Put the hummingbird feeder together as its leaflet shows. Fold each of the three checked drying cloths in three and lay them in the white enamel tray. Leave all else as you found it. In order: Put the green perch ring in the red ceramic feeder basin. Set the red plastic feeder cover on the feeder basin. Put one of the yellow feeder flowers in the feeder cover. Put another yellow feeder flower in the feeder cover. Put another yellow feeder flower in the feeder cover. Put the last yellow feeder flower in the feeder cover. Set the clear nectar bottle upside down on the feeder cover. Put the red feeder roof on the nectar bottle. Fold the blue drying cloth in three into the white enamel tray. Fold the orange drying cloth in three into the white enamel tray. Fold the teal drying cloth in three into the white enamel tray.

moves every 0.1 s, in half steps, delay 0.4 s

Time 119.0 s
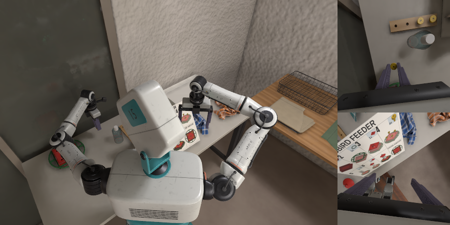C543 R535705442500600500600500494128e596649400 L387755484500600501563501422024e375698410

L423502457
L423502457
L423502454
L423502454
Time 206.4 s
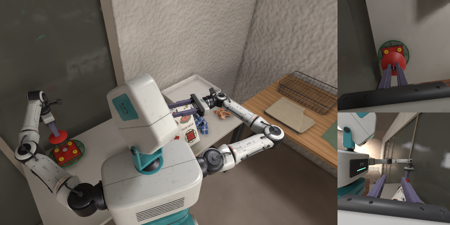C543 R504676441405500468468500595055e615680403 L346728448500600500563500422017e365674377

hold
L500502500
hold
L500504500
L500504500
L500504500
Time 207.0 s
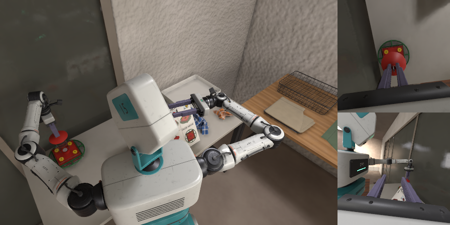C543 R504676441405500469469500595055e615680403 L346729448500600500563500422017e365674377

L500504500
L500504500
L500504500
hold
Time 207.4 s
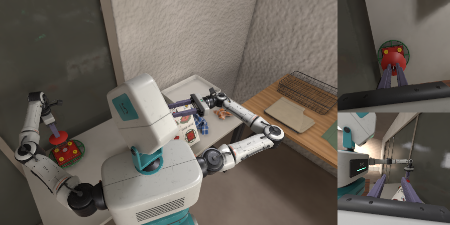C543 R504676441405500469469500595055e615680403 L346730448500600500563500422017e365675377

hold
L500506500
L500508500
L499510499
L499512499
hold
L500514500
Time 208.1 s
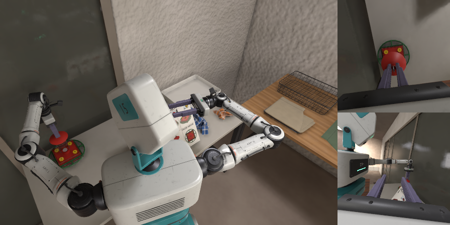C543 R504676441405500468468500595055e615680403 L346730448500600500563500422017e365675377

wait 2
L499510499
L499506499
L499504501
L500500500
L500498500
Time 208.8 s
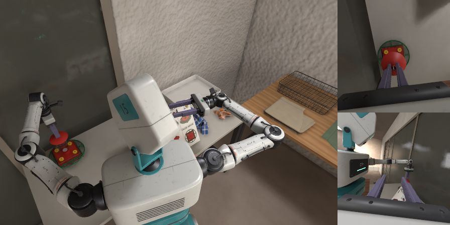C543 R504676440405500468468500595055e615680403 L346730448500600500563500422017e365675377

L499496499
L500496500
hold
hold
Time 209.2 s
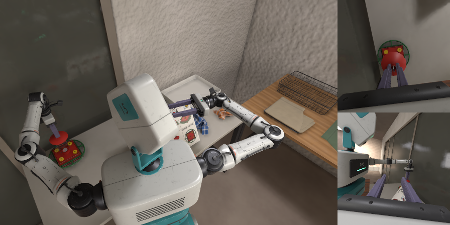C543 R504677441405500469469500595055e615680403 L346730448500600500563500422017e365675377

hold
L500502500
L500504500
L500508500
L500508500
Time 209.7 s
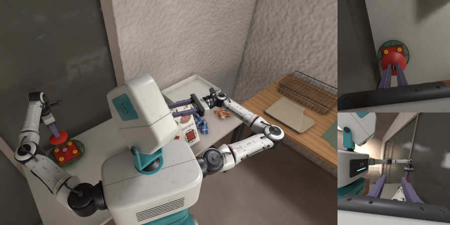C543 R504676441405500469469500595055e615680403 L346730448500600500563500422017e365675377

hold
hold
L500504500500500500529
L500500500
